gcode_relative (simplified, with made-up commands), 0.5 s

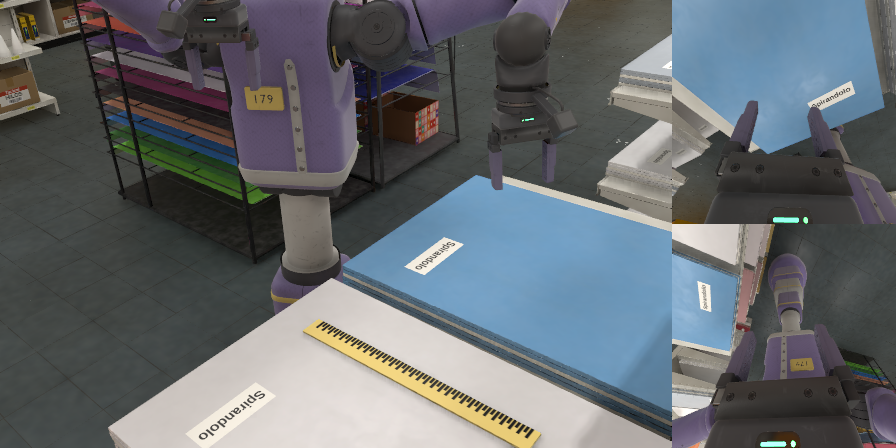R 278 4 314, 0 0 -100, 0 -100 0, 68. L 239 387 173, 9 7 -99, 34 -94 -4, 58. Camera 1073 358 584, -83 -23 -50, -23 97 -7

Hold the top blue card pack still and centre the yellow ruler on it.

T1 G91 G1 X0.0 Y0.6 Z0.1 A-0.1 B0.1 C0.0 S68.0
T2 G91 G1 X98.8 Y-9.3 Z-36.7 A1.7 B-4.1 C13.0 S58.0
